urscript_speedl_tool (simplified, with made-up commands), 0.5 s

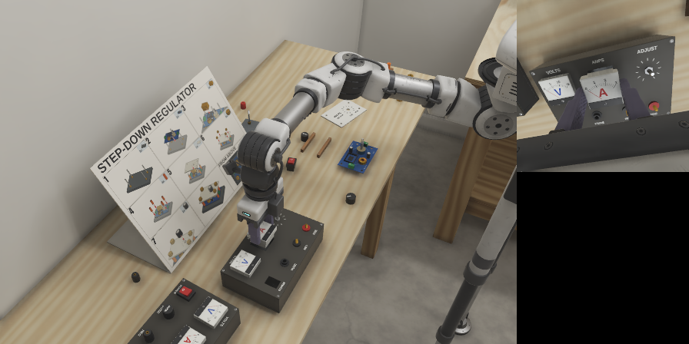R -22 826 675, -1 100 -1, 49 1 87, 47. Base. Camera 930, -3 70 72, 100 4 0

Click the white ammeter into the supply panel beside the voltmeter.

speedl(in_tool([0.000, 0.000, 0.020, 0.00, 0.00, 0.00]), a=5)
rq_move(170)
set_base([0.000, 0.000, 0.000])
